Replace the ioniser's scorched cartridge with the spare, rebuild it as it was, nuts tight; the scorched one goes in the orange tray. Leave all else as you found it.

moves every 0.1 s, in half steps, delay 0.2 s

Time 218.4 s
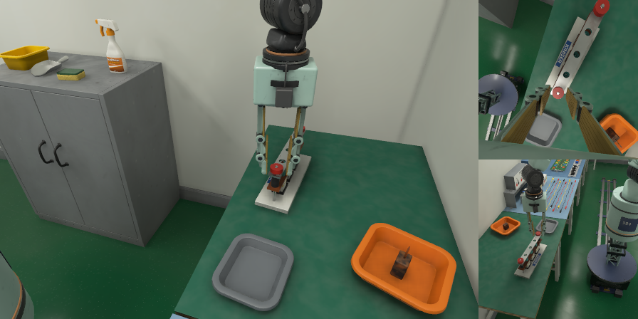C534 R524601398500600500599500489037e457421374

hold
hold
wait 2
R500498500500536500500
R500498500500570500500
R500498500500582500500
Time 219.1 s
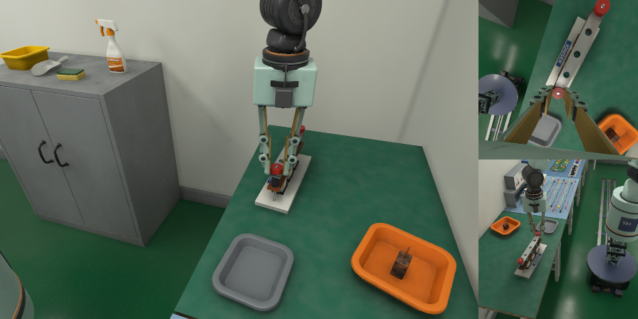C534 R523601398500600500599500486030e457421374

R500498500500582500500
R500498500500582500500
R500500500500582500500
R500500500500582500500
R500500500500582500500
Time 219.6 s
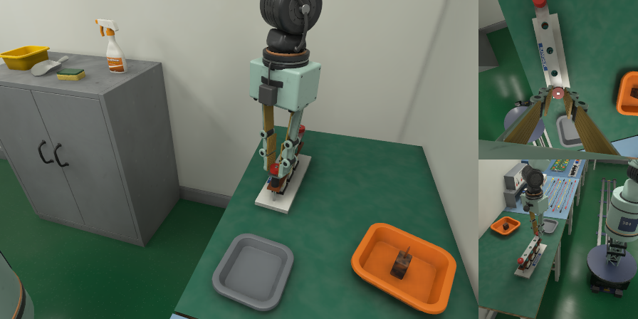C534 R524601398500600500561500421030e457421375

R500500500500582500500
R500500500500582500500
R500500500500584500500
R500498500500584500500
R500498500500582500500
